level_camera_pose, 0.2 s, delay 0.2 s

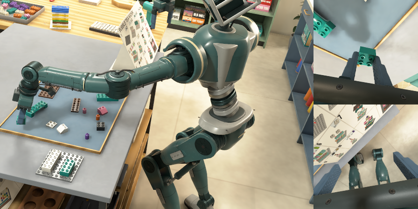R 119 730 1771, 0 100 0, 67 0 74, 110. L -395 910 1140, -25 97 -5, 17 0 -99, 30. Base. Camera 979, 7 57 82, 99 -13 0
R530682693500600500567500574110 L401728535475597495517500401030 B500500500

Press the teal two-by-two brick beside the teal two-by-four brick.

L417725525477597510461500408019
